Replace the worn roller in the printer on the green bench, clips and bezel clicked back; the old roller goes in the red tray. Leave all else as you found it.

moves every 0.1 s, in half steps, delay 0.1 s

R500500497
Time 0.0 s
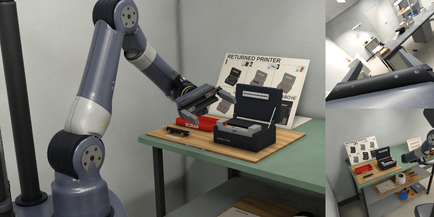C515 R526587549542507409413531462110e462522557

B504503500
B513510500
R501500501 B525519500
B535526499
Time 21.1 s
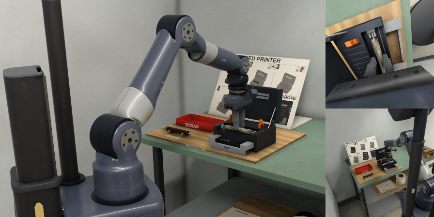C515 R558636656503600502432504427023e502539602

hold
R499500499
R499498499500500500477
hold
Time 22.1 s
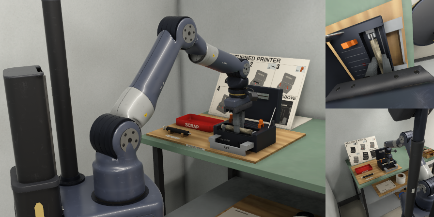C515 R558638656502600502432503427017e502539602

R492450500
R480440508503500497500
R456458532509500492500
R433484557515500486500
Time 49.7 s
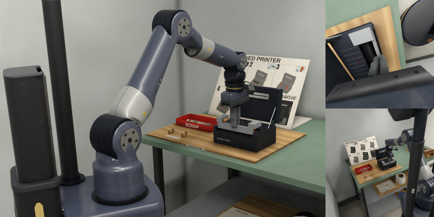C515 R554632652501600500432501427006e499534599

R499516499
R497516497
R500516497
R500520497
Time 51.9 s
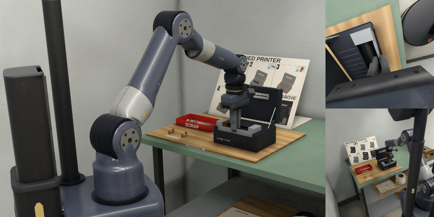C515 R554631652501600500432500427011e499534598

R476452474516500485540
R468456462525500477540
R463456458526500476540
R462458456526500476536
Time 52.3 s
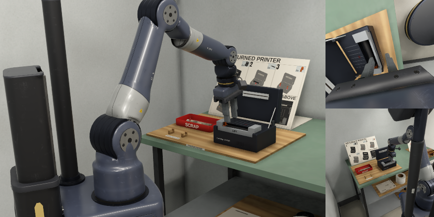C515 R547621645515598516434522429042e485521584

R461458457526500476500
R469468466521500481500
R488486484
R499498496501500499500
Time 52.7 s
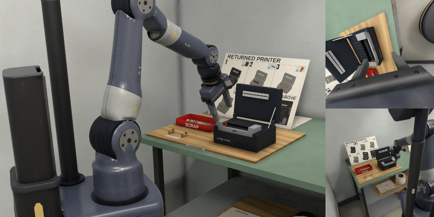C515 R541614638528591530438541433069e473515572

hold
hold
hold
hold
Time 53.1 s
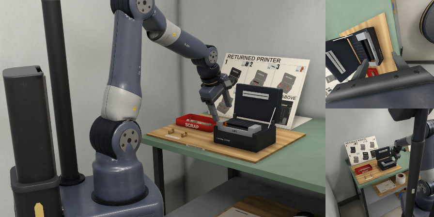C515 R541614639528591530438541433069e473514572

hold
hold
hold
hold
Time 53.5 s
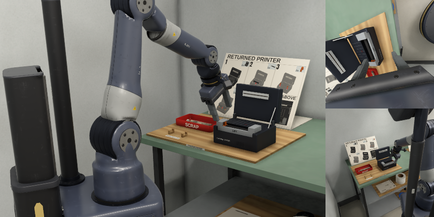C515 R541614639528591530438541433069e473515572

hold
hold
hold
hold
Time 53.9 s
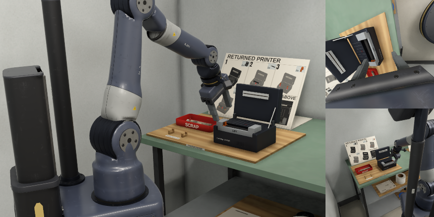C515 R541614639528591530438541433069e473515572

done
